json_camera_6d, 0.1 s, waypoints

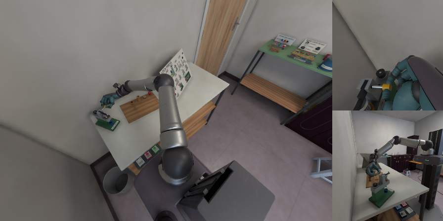R -430 -17 843, -35 94 -3, -91 -33 25, 1, tips 18 35 106, 19 56 108, 7 46 62, -10 43 55, -22 42 50. Base. Camera 806, 0 -60 -80
{"arm": {"position": [-0.430, -0.017, 0.843], "rotation": [-0.221, -0.114, -0.969, -0.911, -0.331, 0.246], "gripper": 0.001, "thumb": [0.018, 0.035, 0.106], "index": [0.019, 0.056, 0.108], "middle": [0.007, 0.046, 0.062], "ring": [-0.010, 0.043, 0.055], "little": [-0.022, 0.042, 0.050]}, "base": [0.000, 0.000, 0.000]}

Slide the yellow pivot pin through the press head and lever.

{"arm": {"position": [-0.430, -0.014, 0.842], "rotation": [-0.220, -0.114, -0.969, -0.911, -0.330, 0.246], "gripper": 0.000, "thumb": [0.021, 0.057, 0.092], "index": [0.024, 0.036, 0.092], "middle": [0.007, 0.046, 0.062], "ring": [-0.010, 0.044, 0.055], "little": [-0.022, 0.043, 0.050]}, "base": [0.000, 0.000, 0.000]}
